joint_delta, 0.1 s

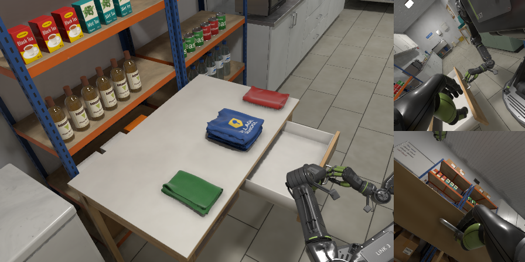R joints -4 37 -68 98 -102 -77 122, 348 -152 733, 91 -1 -41, 41 1 91, 2, tips 14 37 123, 17 54 125, 3 55 125, -12 57 121, -28 50 109. L joints 67 64 -65 121 118 -62 -47, 347 130 960, -1 -21 -98, 10 97 -21, 31, tips 15 -24 124, 21 -70 125, 4 -69 126, -12 -70 122, -28 -72 109. Torso joints 379. Base. Camera 223 923 1872, 49 -60 -64, -82 -56 -10

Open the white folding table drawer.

R493501497504494493500498t505531484i502480491m502489494r501497499l500500500 L500500500500500500500501t500500501i500499500m500500500r500500500l500500500 B500500500
